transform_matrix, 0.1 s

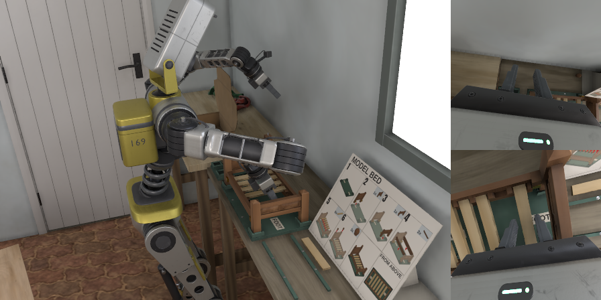R 350 -129 73, 41 0 -91, 0 -100 0, 36. L 502 229 316, 64 -6 -77, -9 -100 0, 33. Base. Camera -134 -1393 933, 22 87 -44, 96 -28 -6
right matrix: 0.913 -0.002 0.408 0.350 -0.001 -1.000 -0.003 -0.129 0.408 0.002 -0.913 0.073; gripper: 0.036
left matrix: 0.764 -0.088 0.640 0.502 -0.068 -0.996 -0.055 0.229 0.642 -0.002 -0.767 0.316; gripper: 0.033
base: 0.000 0.000 0.000

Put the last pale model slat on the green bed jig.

right matrix: 0.899 -0.141 0.415 0.350 -0.128 -0.990 -0.059 -0.131 0.419 0.000 -0.908 0.105
left matrix: 0.763 -0.088 0.640 0.501 -0.068 -0.996 -0.055 0.229 0.642 -0.002 -0.767 0.316
